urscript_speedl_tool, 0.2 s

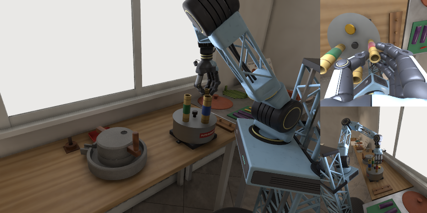R 263 385 1051, 11 99 4, 89 -12 44, 24, tips 0 -23 175, 30 13 176, 0 25 179, -30 13 176. Camera 657, 1 42 91, 100 -2 0

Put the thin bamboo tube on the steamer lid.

speedl(in_tool([0.001, 0.001, 0.001, 0.00, 0.00, 0.00]), a=5)
rq_move(239)
set_thumb([0.000, -0.030, 0.009])
set_index([0.000, 0.000, 0.000])
set_middle([0.000, 0.041, 0.014])
set_ring([0.000, 0.000, 0.000])
